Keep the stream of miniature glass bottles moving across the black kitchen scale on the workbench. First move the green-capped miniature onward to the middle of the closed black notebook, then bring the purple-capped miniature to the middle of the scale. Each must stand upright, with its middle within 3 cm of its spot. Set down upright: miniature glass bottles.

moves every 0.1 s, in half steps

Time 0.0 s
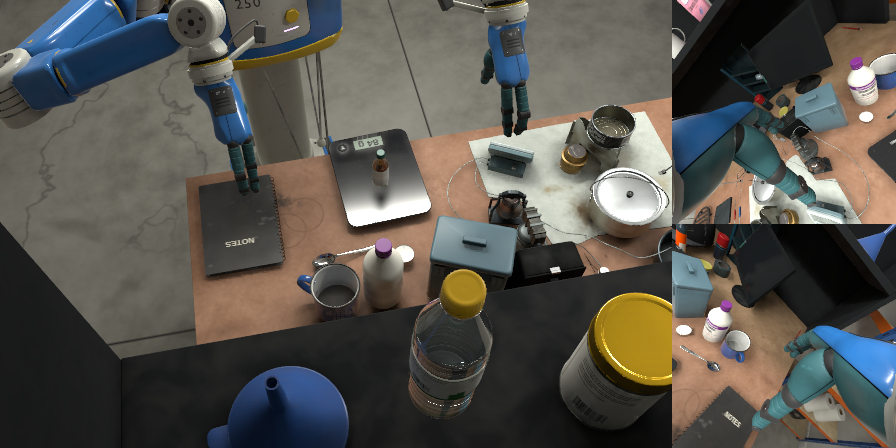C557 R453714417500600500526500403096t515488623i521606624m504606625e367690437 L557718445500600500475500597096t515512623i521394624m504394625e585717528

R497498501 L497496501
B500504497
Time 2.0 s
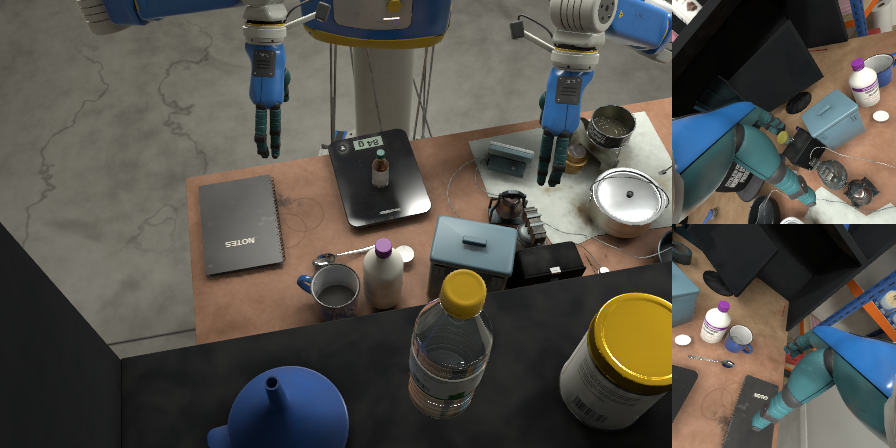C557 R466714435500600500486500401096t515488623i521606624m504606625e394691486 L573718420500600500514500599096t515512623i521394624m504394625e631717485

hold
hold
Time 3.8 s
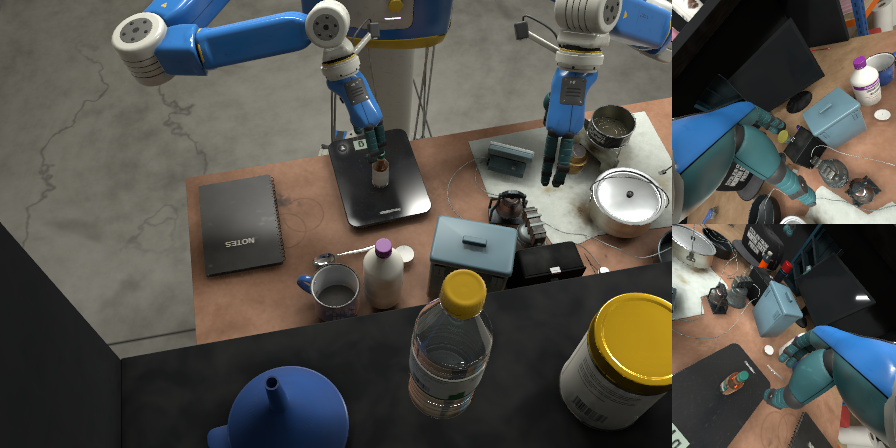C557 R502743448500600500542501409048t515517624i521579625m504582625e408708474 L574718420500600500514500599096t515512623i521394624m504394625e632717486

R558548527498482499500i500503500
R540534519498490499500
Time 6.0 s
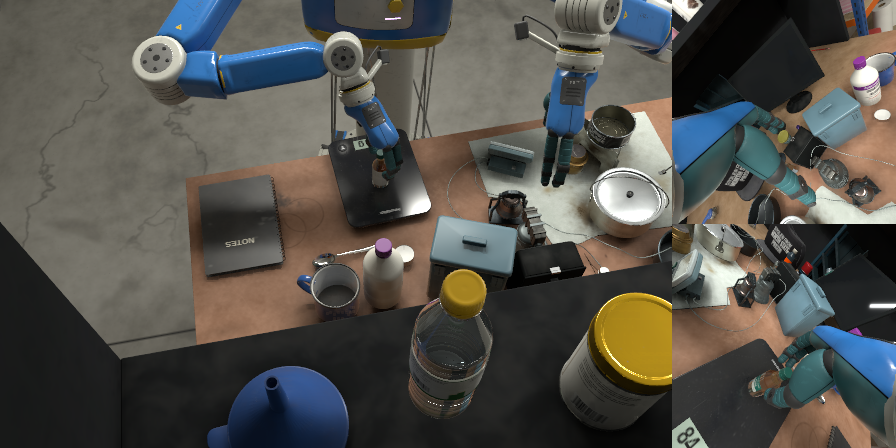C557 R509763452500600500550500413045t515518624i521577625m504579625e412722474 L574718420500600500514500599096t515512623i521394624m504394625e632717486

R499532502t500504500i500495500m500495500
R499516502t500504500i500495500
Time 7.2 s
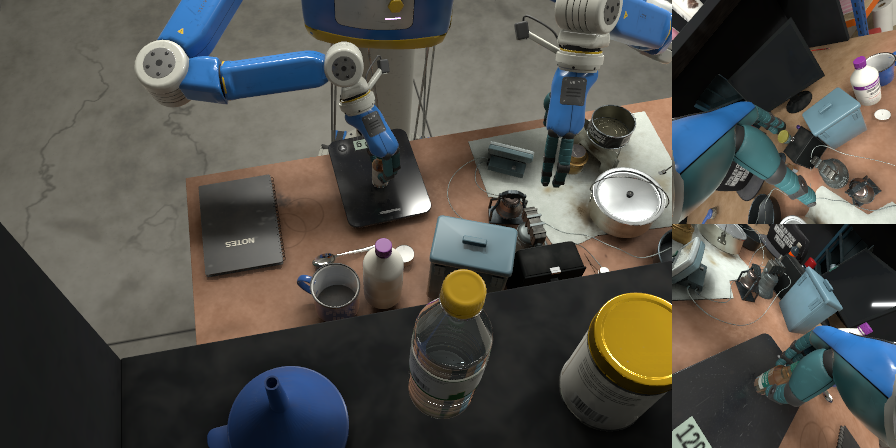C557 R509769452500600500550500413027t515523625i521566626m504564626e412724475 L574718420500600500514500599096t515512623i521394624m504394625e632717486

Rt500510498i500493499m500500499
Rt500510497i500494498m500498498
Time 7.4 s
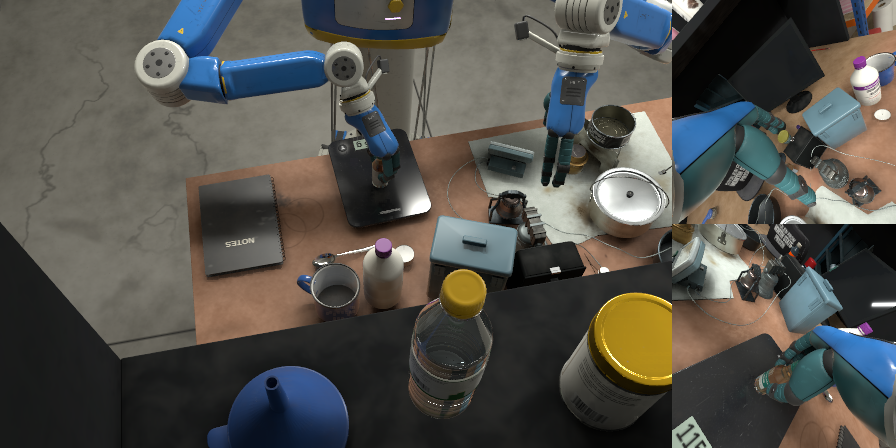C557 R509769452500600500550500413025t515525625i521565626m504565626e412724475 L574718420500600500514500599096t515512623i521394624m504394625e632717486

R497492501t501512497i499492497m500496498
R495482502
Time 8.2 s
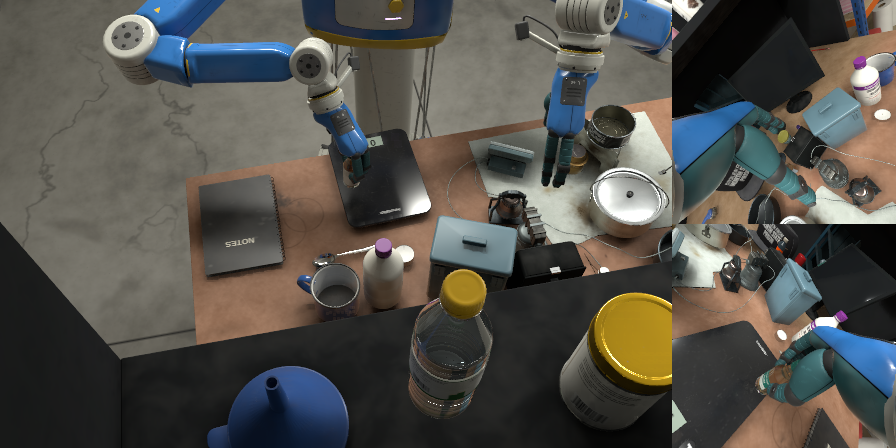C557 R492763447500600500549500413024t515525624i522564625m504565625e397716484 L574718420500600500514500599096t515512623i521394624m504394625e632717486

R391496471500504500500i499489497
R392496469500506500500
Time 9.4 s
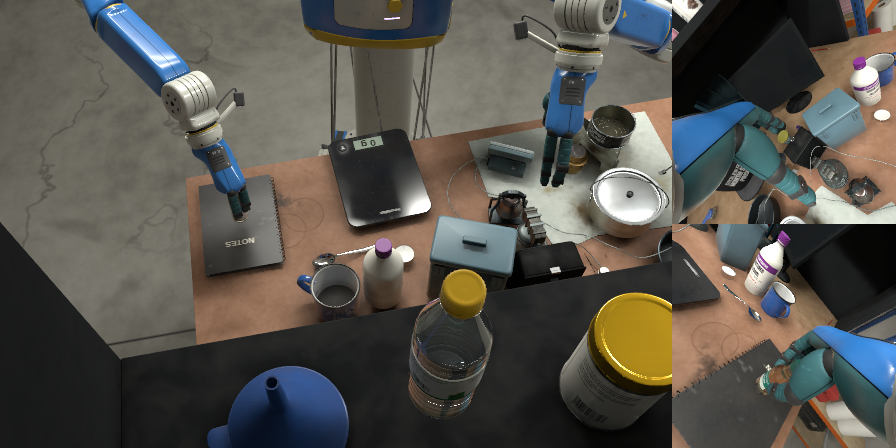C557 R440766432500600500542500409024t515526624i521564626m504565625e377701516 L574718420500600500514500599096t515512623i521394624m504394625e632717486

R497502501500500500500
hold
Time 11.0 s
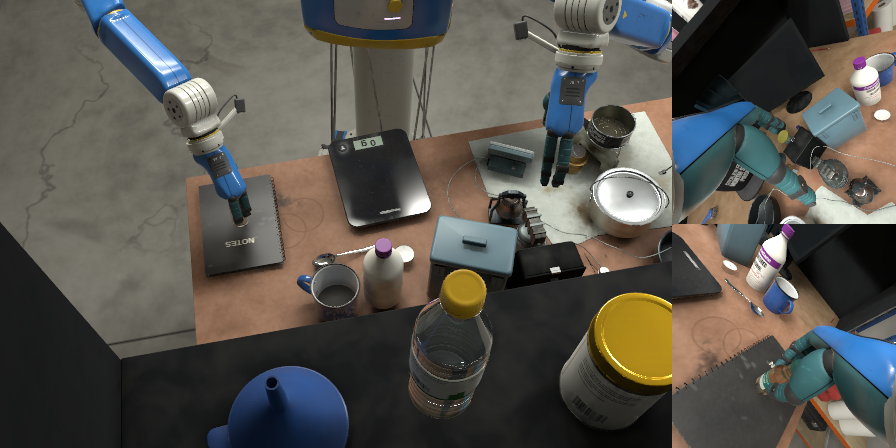C557 R440770432500600500542500409024t515525624i521564626m504565625e377703515 L574718420500600500514500599096t515512623i521394624m504394625e632717486

Rt500499500i500501500m500501500
Rt500497500i500503500m500503500
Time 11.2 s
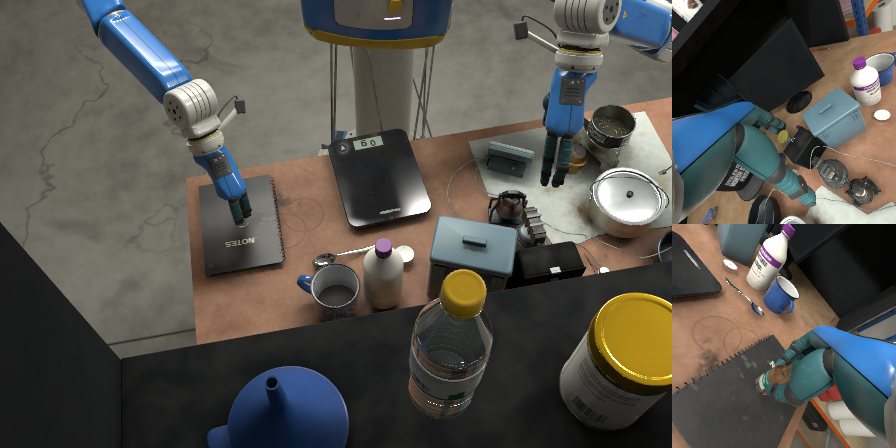C557 R440771432500600500542500409026t515524624i522565626m504565625e377703515 L574718420500600500514500599096t515512623i521394624m504394625e632717486

Rt500495500i500505500m500505500
Rt500492500i500511500m500509500
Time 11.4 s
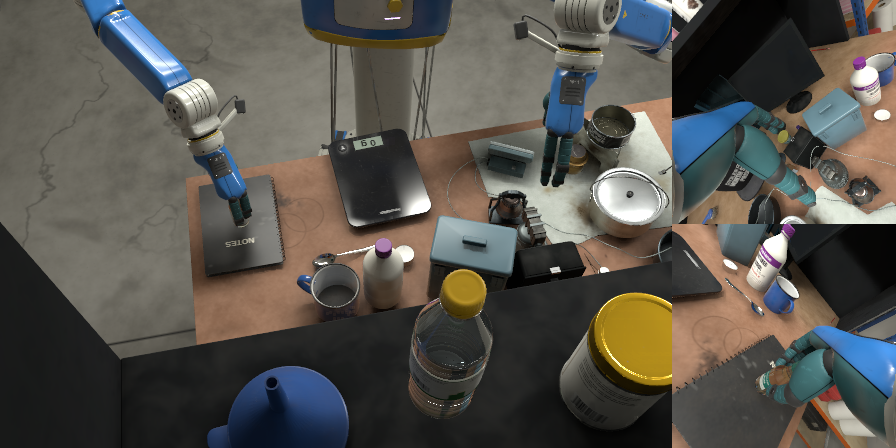C557 R440771432500600500542500409030t515522624i521567626m504567625e377703515 L574718420500600500514500599096t515512623i521394624m504394625e632717486

Rt500495500i500508500
Rt500499500
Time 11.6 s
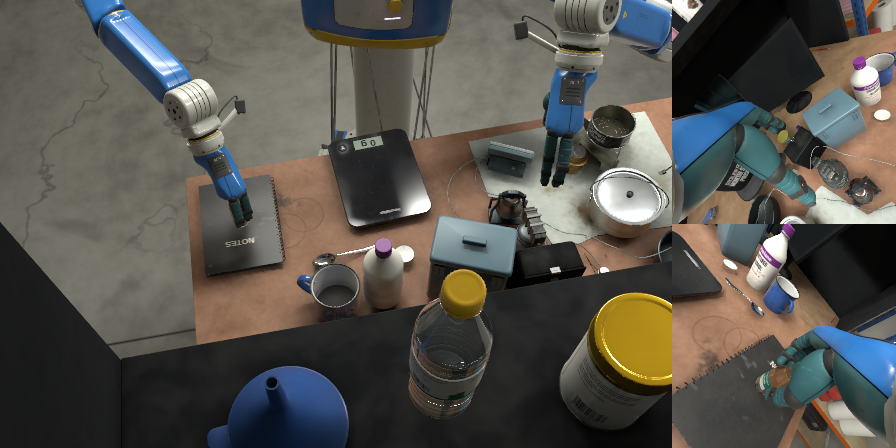C557 R440771432500600500542500409041t515517624i522574626m504573625e377703515 L574718420500600500514500599096t515512623i521394624m504394625e632717486

hold
hold
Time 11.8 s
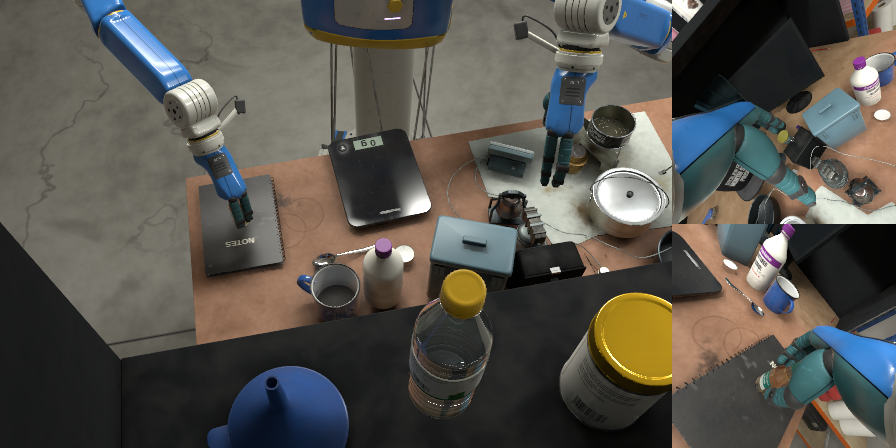C557 R440771432500600500542500409042t515518624i521575626m504575625e377703515 L574718420500600500514500599096t515512623i521394624m504394625e632717486

hold
hold
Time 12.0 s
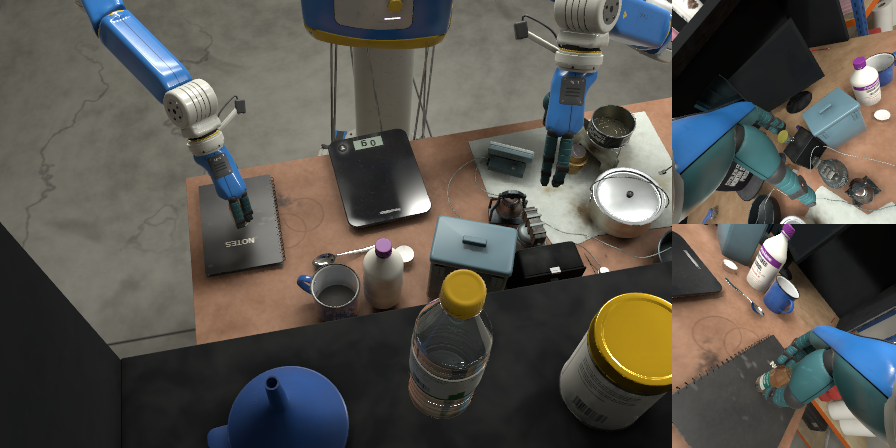C557 R440771432500600500542500409041t515519624i521575626m504575625e377703515 L574718420500600500514500599096t515512623i521394624m504394625e632717486

R499486502t500496500i500504500m500504500 L500502489500504500500t500489501i500511501m500512500
R499472502 L499506476500510500500
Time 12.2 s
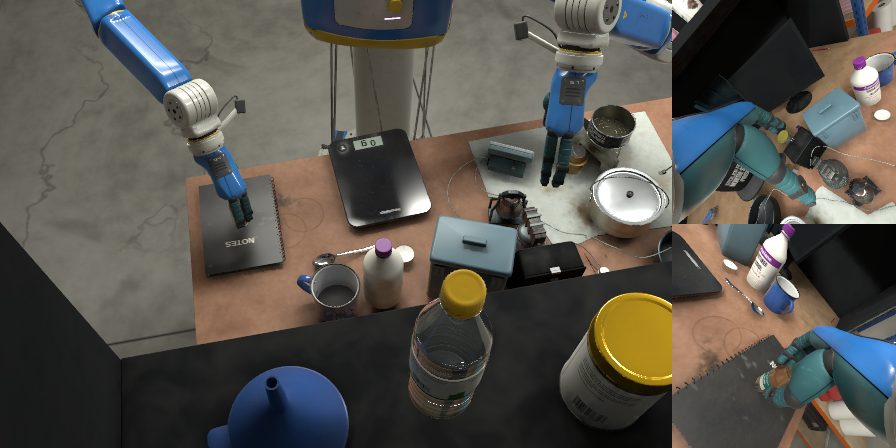C557 R440771432500600500542500409041t515519624i521575626m504575625e377703516 L574718420500600500514500599096t515512623i521395624m504394625e632718485

R500452500t500496500 L496512453500520500500t500487501i500513501m500512500
R502434501 L495516437500528500500t500488500i500511500m500512500
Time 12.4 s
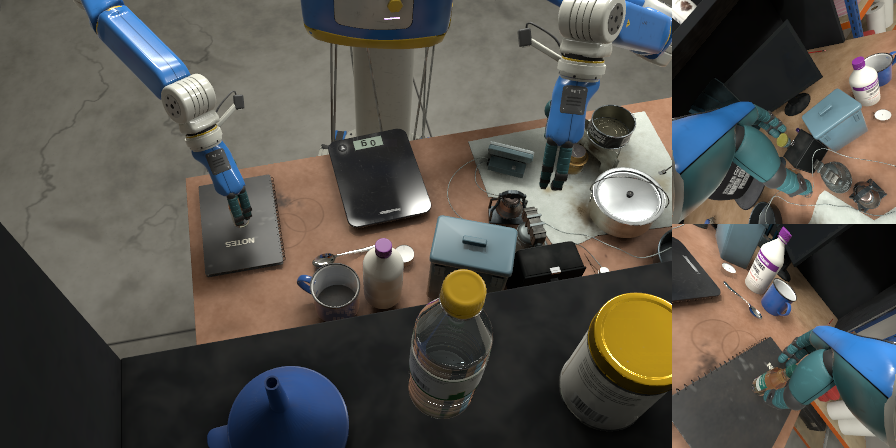C557 R440768432500600500542500409048t515516624i521578626m504578625e377701516 L574719417500600500518500598082t515502624i521405626m504404625e630718484

R499412502 L495520426500536500500t500488500i500511500m500512500
R496400505 L497520427497540501500t500496500i500501500m500501500
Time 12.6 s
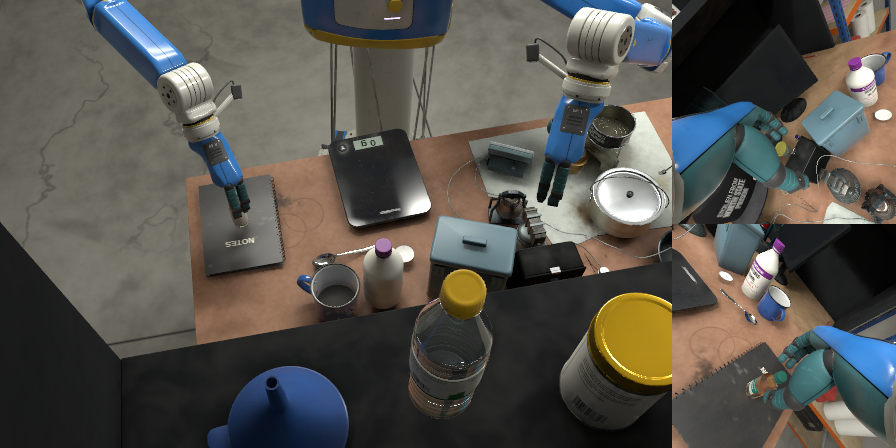C557 R440759432500600500542500409049t515515624i521579626m504579625e377698517 L573722408500600501531499595065t515494625i521414626m504413625e628720481

R481400518 L497520431497542501500t500485499i500508499m500504499
R466410533 L495518437497540501500t500496500i500503500m500502500
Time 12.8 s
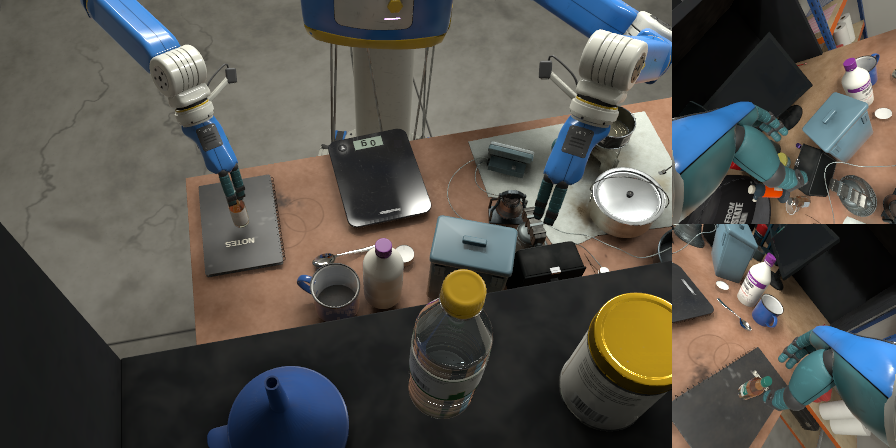C557 R439749433500600500542500409049t515515624i521579626m504579625e376693519 L573724401500600501545499589062t515490625i521414626m504413625e625721477

R454430541 L495516441498540499500t501484499i500512499m500508499
R451448542 L495520441498540499500t500504500i500499500m500502500
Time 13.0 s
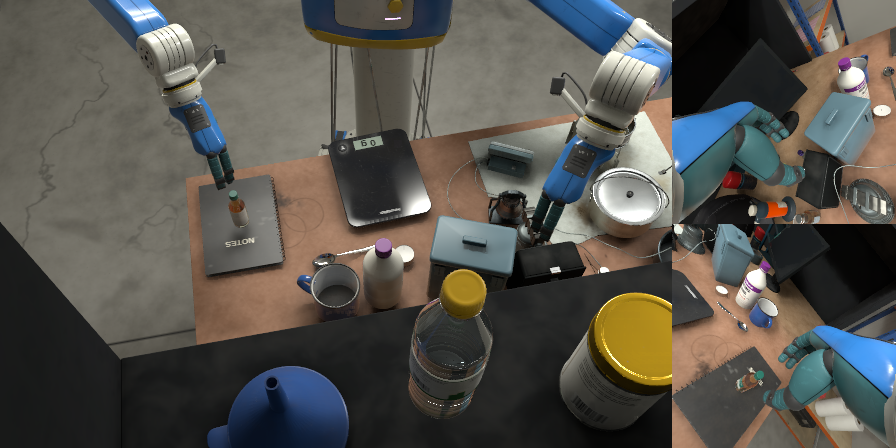C557 R435741436499600500542500409049t515515624i521579626m504579625e376688526 L572726395500600501556500583050t515484624i521420625m504417625e622721474

R462468534 L495526441498540499500i500498500m500501500
R475480524 L496532444498540499500
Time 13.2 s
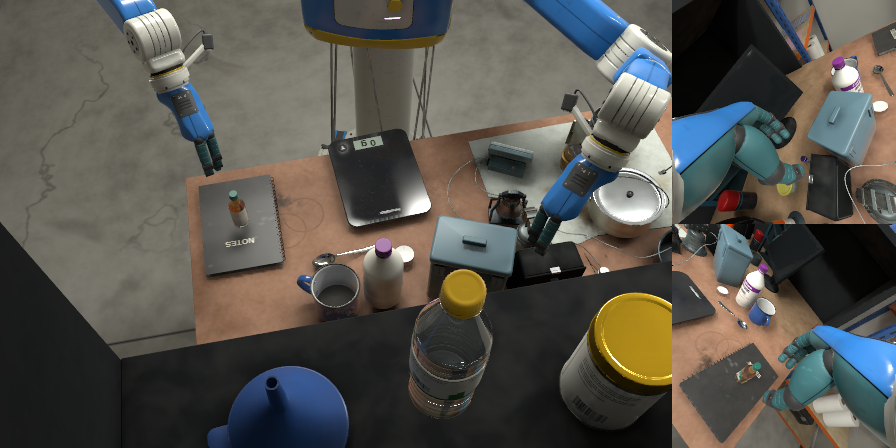C557 R431738440500600500542500409049t515515624i521579626m504579625e375684532 L572728389500600500567500574051t515485624i521419625m504418625e618721470

R488490512 L497538446498540499500
R496494505 L498546449500540500500
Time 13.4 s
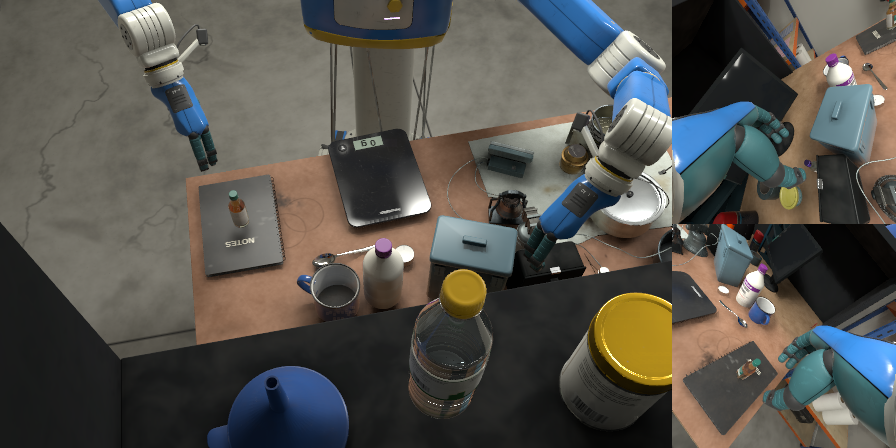C557 R429737441500600500542500409049t515515624i521579626m504579625e376683534 L572731385500600500574500567055t515488624i521418625m504418625e614721466

L498556454500540500500
L497566462498538499500
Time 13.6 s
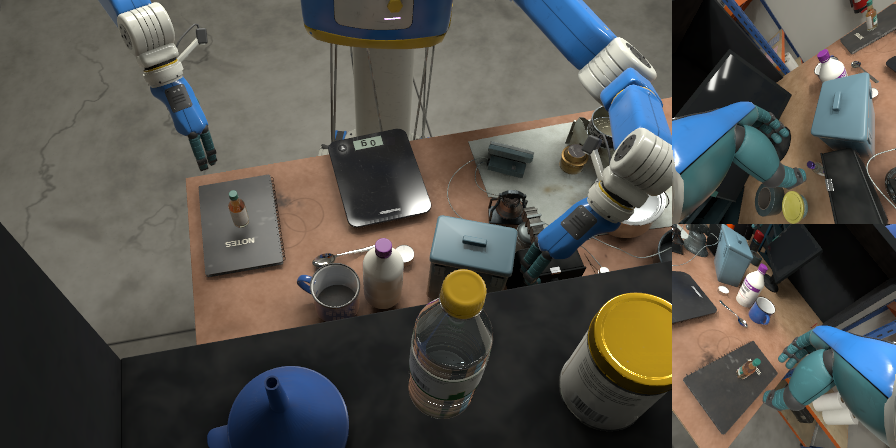C557 R429737441500600500542500409049t515515624i521579626m504579625e376683534 L571736379500600501583500556055t515488624i521418625m504418625e609721462

L499574471498534499500
L499574482498526499500
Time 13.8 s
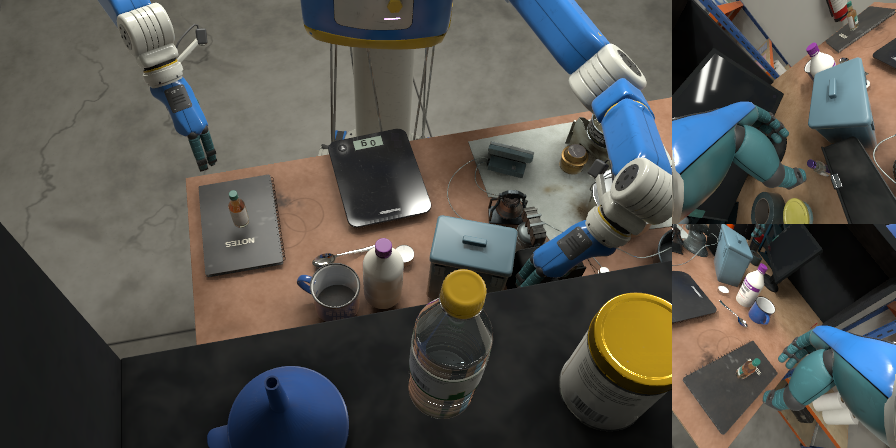C557 R429737441500600500542500409049t515515624i521579626m504579625e376683534 L571743376500600501589500545055t515488624i521418625m504418625e604721459

L499560491498516499500
L501540498
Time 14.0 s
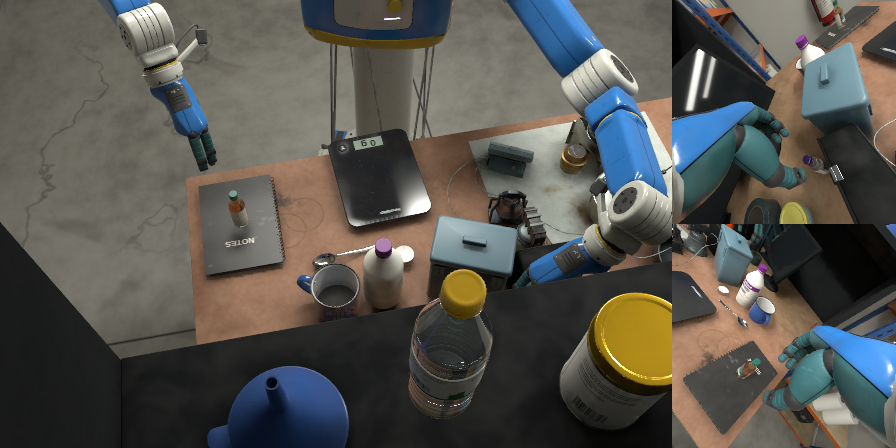C557 R429737441500600500542500409049t515515624i521579626m504579625e376683534 L571752374500600500593500536055t515488624i521418625m504418625e602723458

L502518501
L501506503
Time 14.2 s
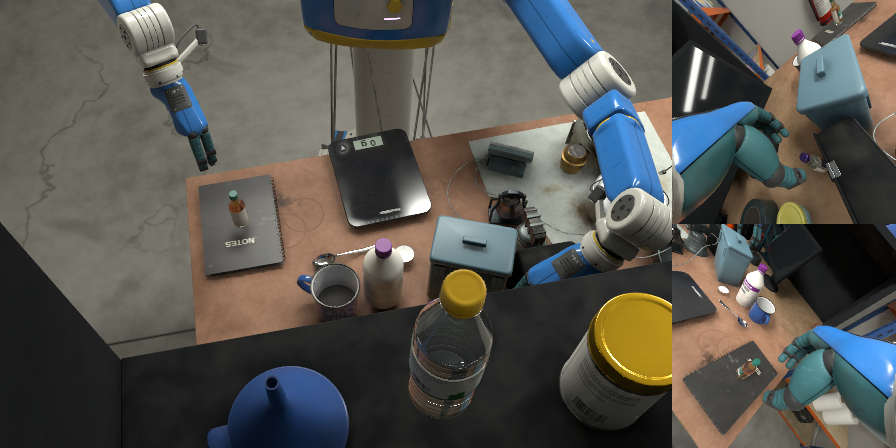C557 R429737441500600500542500409049t515515624i521579626m504579625e376683534 L571755373500600500593500536055t515488624i521418625m504418625e601724458

hold
hold
hold
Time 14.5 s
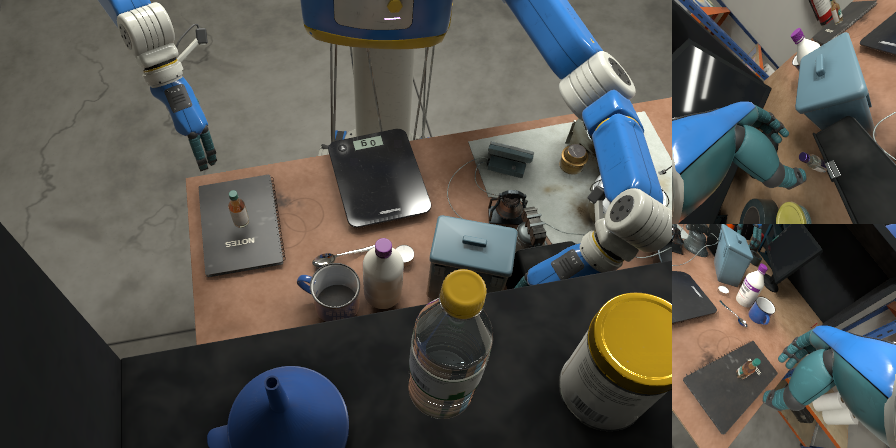C557 R429737441500600500542500409049t515515624i521579626m504579625e376683534 L571755373500600500593500536055t515488624i521418625m504418625e601724458

hold
L500496504
L502494505
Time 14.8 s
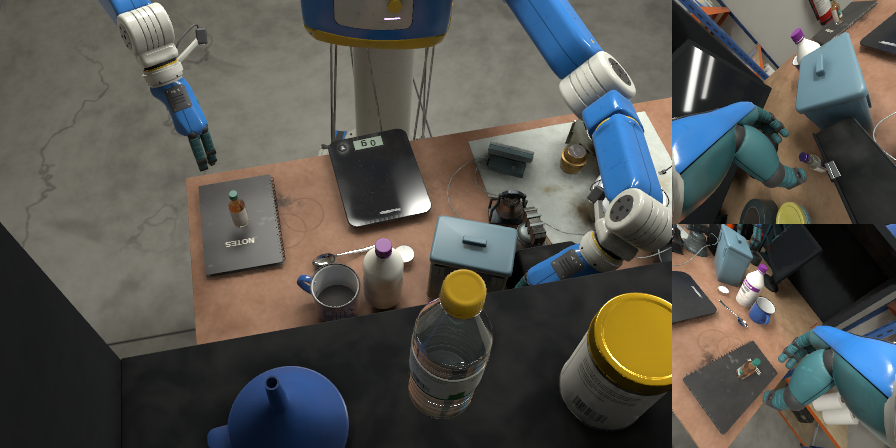C557 R429737441500600500542500409049t515515624i521579626m504579625e376683534 L571755373500600500593500536055t515488624i521418625m504418625e602724458

hold
hold
hold
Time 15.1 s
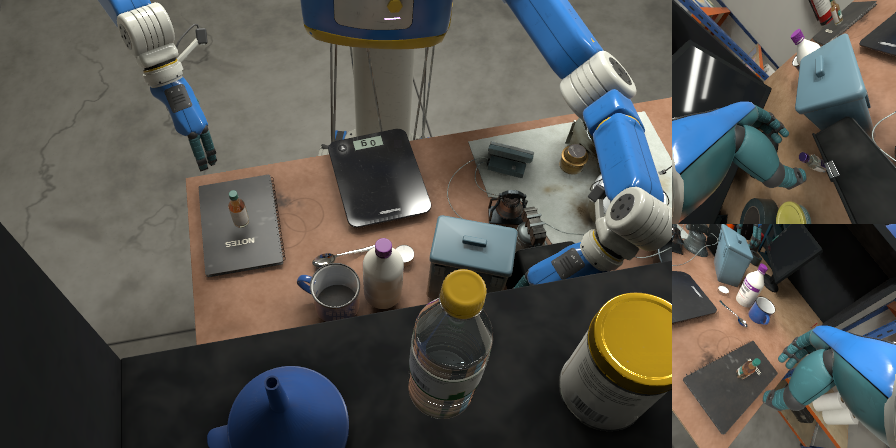C557 R429737441500600500542500409049t515515624i521579626m504579625e376683534 L571755374500600500593500536055t515488624i521418625m504418625e602724458

L501508503t500494500i500505500m500505500
L499522502
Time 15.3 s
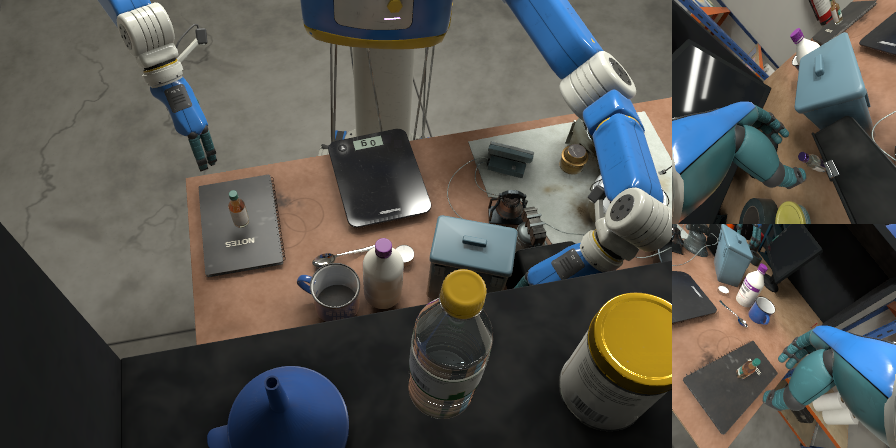C557 R429737441500600500542500409049t515515624i521579626m504579625e376683534 L571756374500600500593500536051t515486624i521420625m504420625e602724458

L498544504i500505500
L497558503t500500501i500501500m500500501
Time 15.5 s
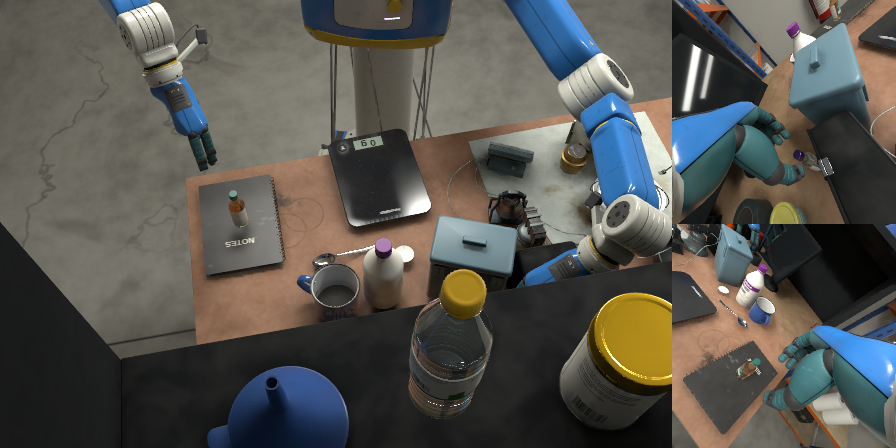C557 R429737441500600500542500409049t515515624i521579626m504579625e376683534 L571761374500600500593500536045t515483624i521423625m504423625e601726459

L497566503t500496500i500503500m500501500
L497560501i500505500m500504500
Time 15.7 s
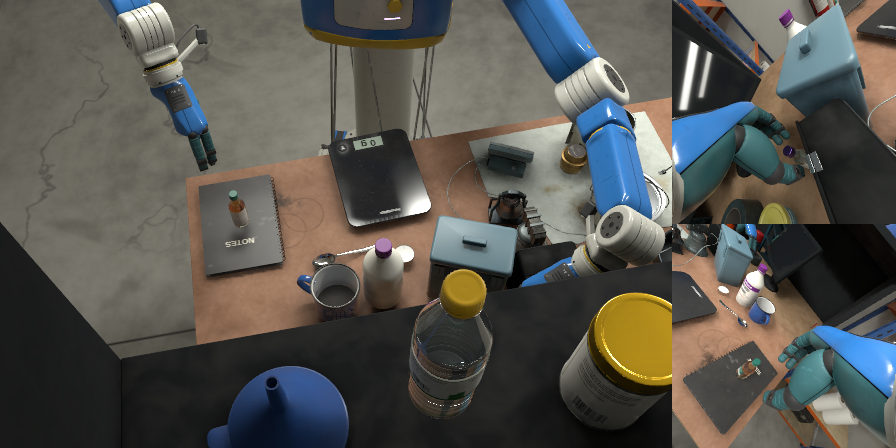C557 R429737441500600500542500409049t515515624i521579626m504579625e376683534 L570768374500600500593500536044t515482625i521424625m504422625e601729460

L497548501t500495500m500505500
L499532502t500495500i500505500m500505500
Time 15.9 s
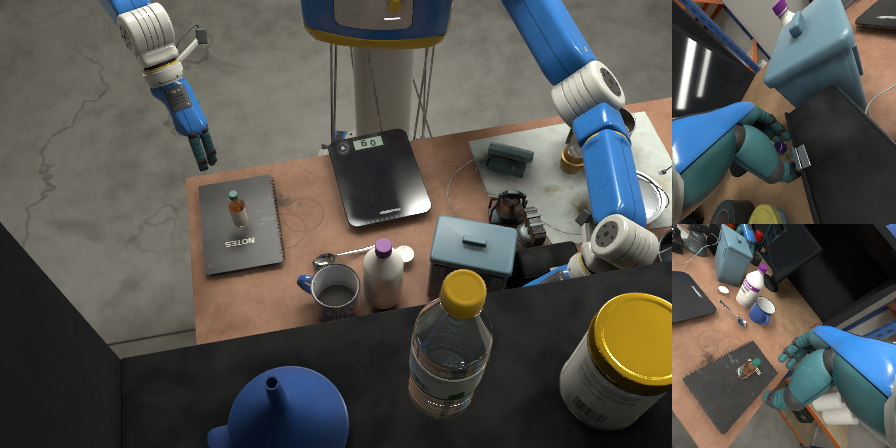C557 R429737441500600500542500409049t515515624i521579626m504579625e376683534 L570772373500600500593500536038t515479625i521427625m504426625e600731460

L500514504t500496500i500505500m500505500
Lt500496500i500505500m500505500
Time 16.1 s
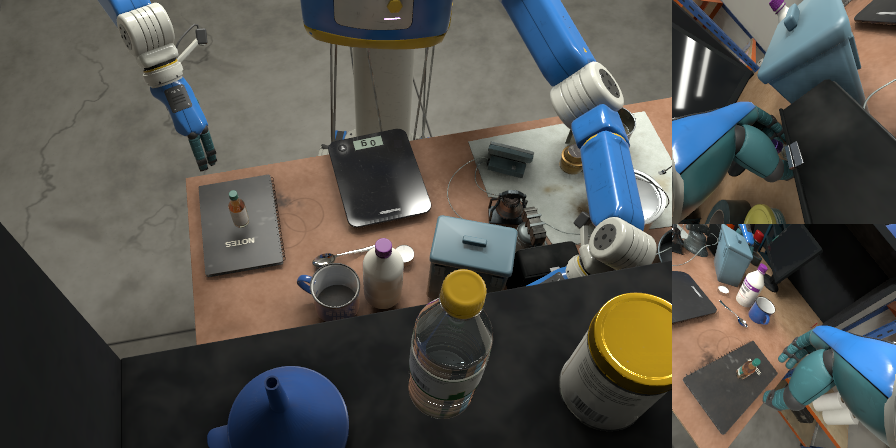C557 R429737441500600500542500409049t515515624i521579626m504579625e376683534 L570774374500600500593500536032t515477625i521430625m504429625e600732460

Lt500495500i500505500m500505500
Li500505500m500505500
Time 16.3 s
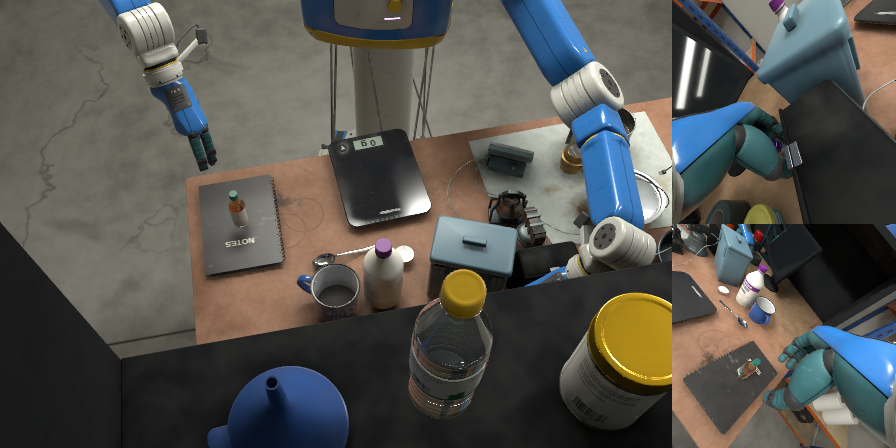C557 R429737441500600500542500409049t515515624i521579626m504579625e376683534 L570774374500600500593500536027t515474625i521433625m504432625e600732460

Lt500495500i500505500m500505500
Lt500495500i500505500m500505500
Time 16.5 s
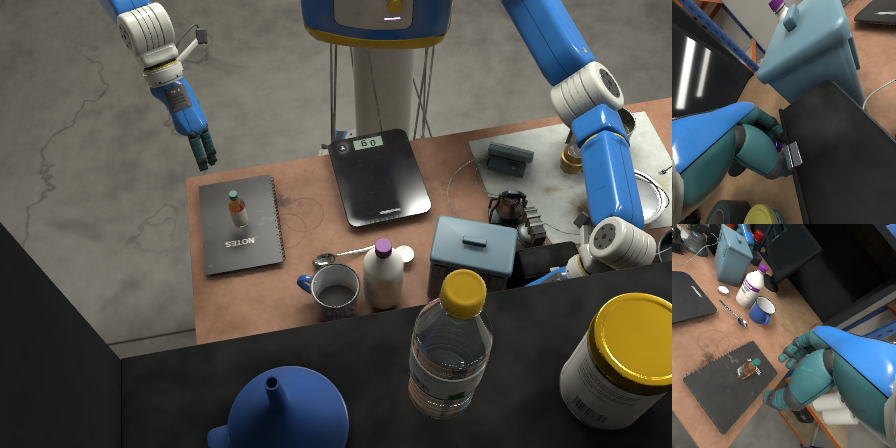C557 R429737441500600500542500409049t515515624i521579626m504579625e376683534 L570774374500600500593500536022t516472625i521436626m504435625e600732460

Lt500495500i500505500m500505500
Lt500500499i500501500m500505500
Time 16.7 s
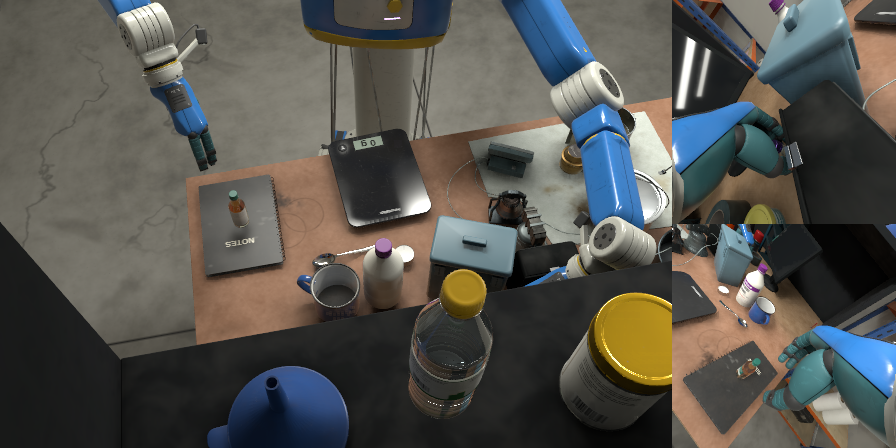C557 R429737441500600500542500409049t515515624i521579626m504579625e376683534 L570774374500600500593500536020t516472625i521437626m504436626e600732460

Lt500494498i500504499m500502499
Lt501487496i500507497m500502498
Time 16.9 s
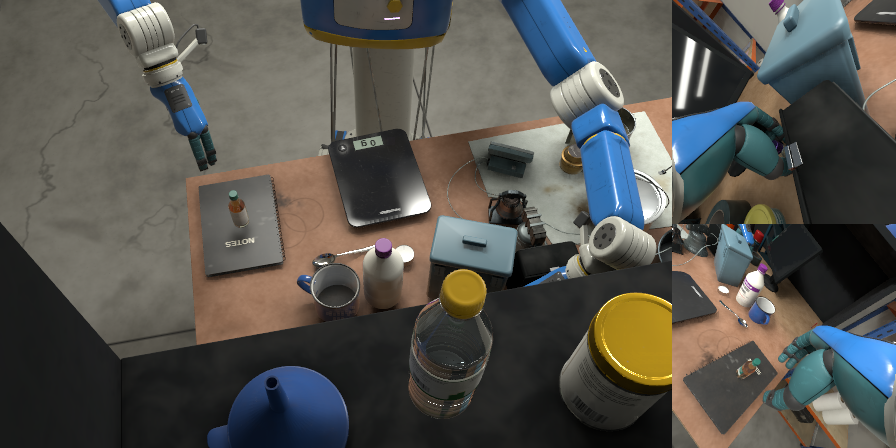C557 R429737441500600500542500409049t515515624i521579626m504579625e376683534 L570774374500600500593500536019t515472624i521438626m504437626e600732460

hold
Lm500503499
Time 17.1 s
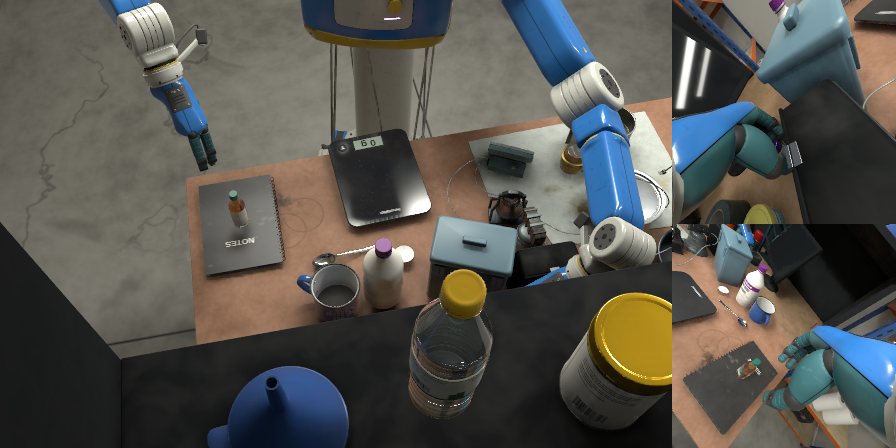C557 R429737441500600500542500409049t515515624i521579626m504579625e376683534 L570774374500600500593500536018t515471624i522438625m504437625e600732460

L499496502i499507498m500504499
R501494503 L499492502t501488497i499508498
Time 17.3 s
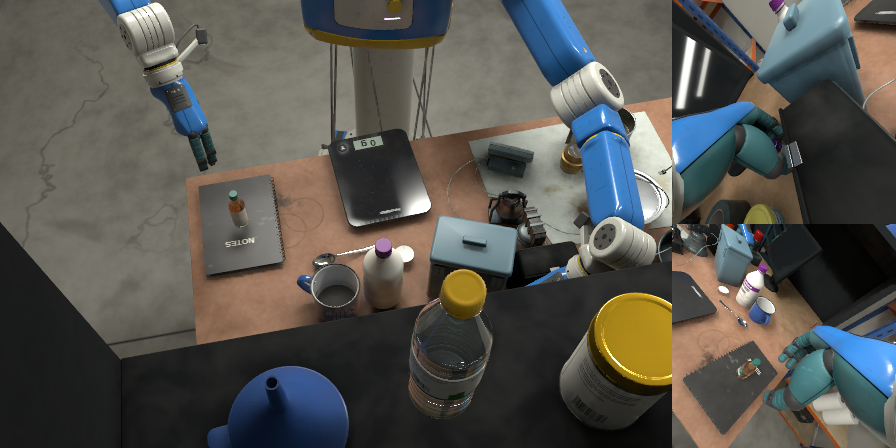C557 R429737441500600500542500409049t515515624i521579626m504579625e376683534 L570774374500600500593500536018t515470624i522438625m504437625e600732460

R501482503e501484498 L499482502e497480497
R501466503e501468498 L501466503e497464497
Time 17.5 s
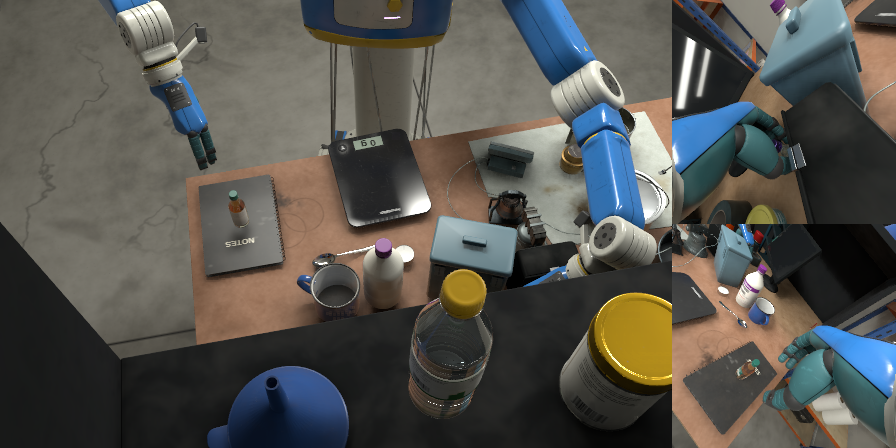C557 R429735441500600500542500409049t515515624i521579626m504579625e376682534 L570772374500600500593500536018t515470624i521438625m504437625e600731460

R501452503e501454498 L501450503t501487496i499509497m500505498e497450497
R500442504e501452498 L500440504e497448497
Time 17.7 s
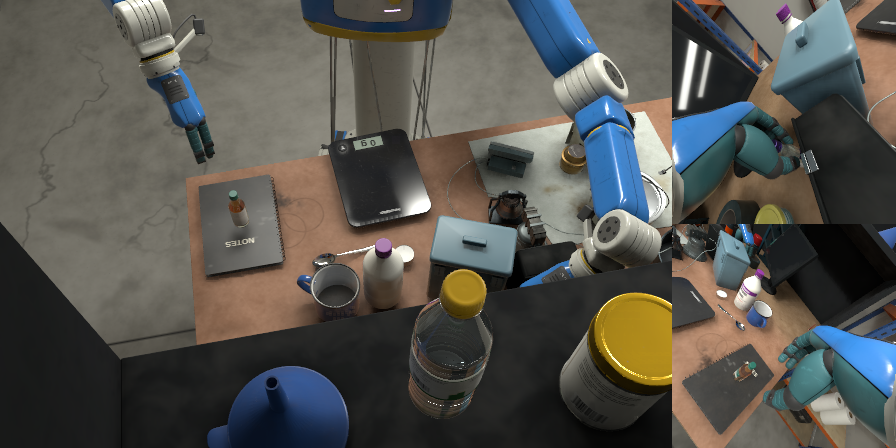C557 R429730441500600500542500409049t515515624i521579626m504579625e376677534 L570767374500600500593500536018t515470624i521438625m504437625e600727460

R500438504e501452498 L501438503e497446497
R499442502e499454497 L501442503t501486496i500510497e497448497
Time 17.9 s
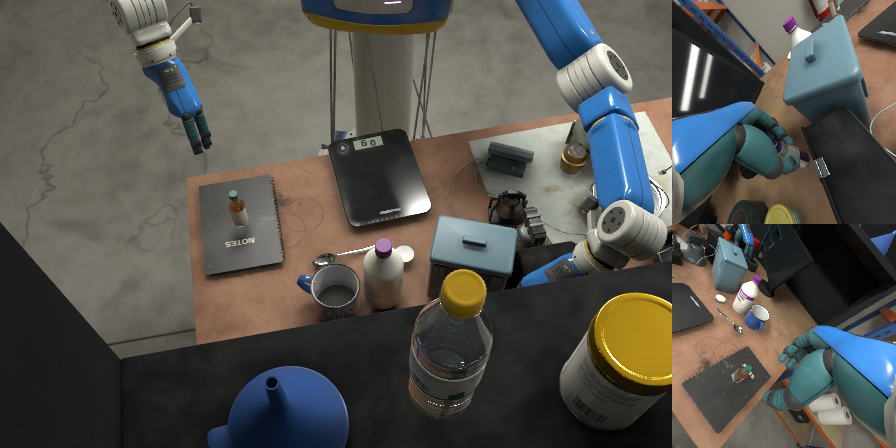C557 R429724442500600500542500409049t515515624i521579626m504579625e376672534 L570761374500600500593500536018t515470624i521438625m504437625e600722460

R499448502e500454496 L501446503t501484496m501505498e497448497
R500448500e500452496 L499446502e497448497
